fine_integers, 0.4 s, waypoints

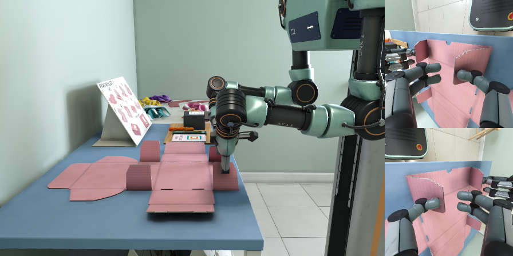R 351 -61 75, -1 64 -76, 0 76 64, 28, tips 0 -24 129, 12 22 131, -12 22 131. L 351 69 76, 0 -64 -77, 0 77 -64, 27, tips 0 23 129, 12 -21 131, -12 -21 130. Base. Camera 434 872 373, 1 -97 -24, -100 -1 0
35141,-6111,7513,78,-29458,-10751,2815,0,-2359,12923,1152,2163,13064,-1152,2168,13067,35076,6948,7569,46,-29515,10690,2707,0,2326,12904,1151,-2094,13055,-1152,-2087,13040,0,0,0

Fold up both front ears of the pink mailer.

35102,-4741,3941,114,-29066,-11827,2000,0,-1907,12721,1152,1708,12901,-1152,1713,12905,35073,5643,3927,50,-29124,11678,1913,0,1859,12710,1151,-1794,12955,-1152,-1721,12922,-4,-3,0
